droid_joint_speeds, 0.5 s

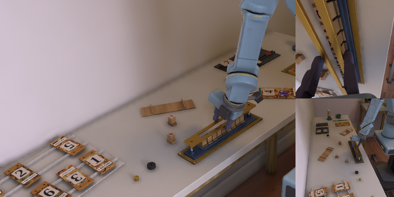R joints -41 31 -18 138 -14 -5 -47, 425 147 52, 31 0 -95, -95 0 -31, 37. Torso joints 499. Camera -297 951 788, 70 -51 -50, -63 -77 -11

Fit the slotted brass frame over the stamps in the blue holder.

[0.04, 0.08, 0.03, 0.00, 0.03, -0.08, 0.04, 1.00, 0.000]
